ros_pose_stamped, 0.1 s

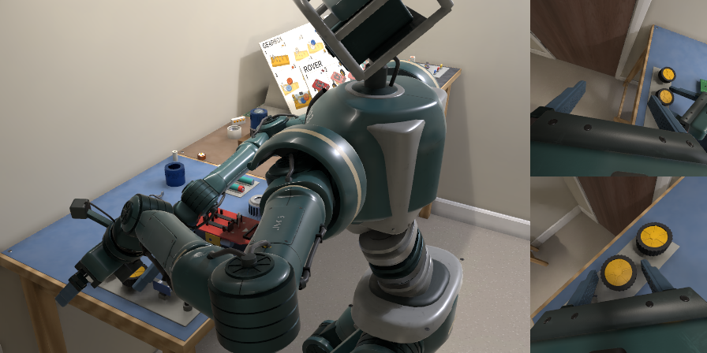R 423 242 37, 42 58 -70, 82 -57 1, 76. L 352 406 165, 67 7 -74, 9 -100 -1, 110. Base. Camera -287 881 745, 46 -75 -47, -85 -52 0
right_pose: {position: {x: 0.4229, y: 0.2416, z: 0.0375}, orientation: {x: -0.817, y: -0.428, z: -0.345, w: 0.174}}
right_gripper: {position: 0.0760}
left_pose: {position: {x: 0.3523, y: 0.4058, z: 0.1646}, orientation: {x: -0.933, y: -0.043, z: -0.357, w: 0.019}}
left_gripper: {position: 0.1100}
base: {forward: 0.0000, left: 0.0000, turn_left: 0.000}

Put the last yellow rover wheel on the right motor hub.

right_pose: {position: {x: 0.4227, y: 0.2417, z: 0.0375}, orientation: {x: -0.817, y: -0.428, z: -0.345, w: 0.174}}
right_gripper: {position: 0.0470}
base: {forward: -0.0002, left: -0.0001, turn_left: 0.000}
